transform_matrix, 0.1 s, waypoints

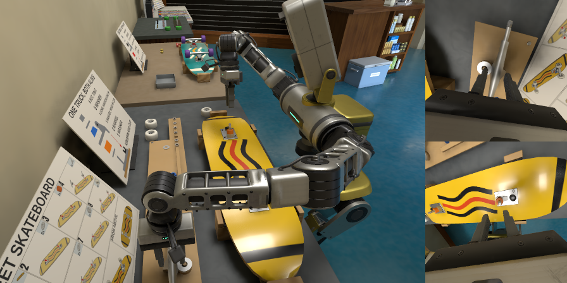R 305 -134 207, 1 26 -97, -1 -97 -26, 31. L 554 373 81, 0 0 -100, 100 -1 0, 36. Base. Camera 518 749 645, -14 -82 -56, -99 17 -1
right matrix: 1.000 -0.010 0.005 0.305 -0.011 -0.966 0.257 -0.134 0.003 -0.257 -0.966 0.207; gripper: 0.031
left matrix: 0.013 1.000 -0.001 0.554 1.000 -0.013 0.002 0.373 0.002 -0.001 -1.000 0.081; gripper: 0.036
base: 0.000 0.000 0.000

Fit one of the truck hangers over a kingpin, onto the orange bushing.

right matrix: 1.000 -0.009 0.003 0.305 -0.009 -0.967 0.253 -0.134 0.001 -0.253 -0.967 0.207
left matrix: 0.013 1.000 -0.001 0.554 1.000 -0.013 0.002 0.373 0.002 -0.001 -1.000 0.082; gripper: 0.000
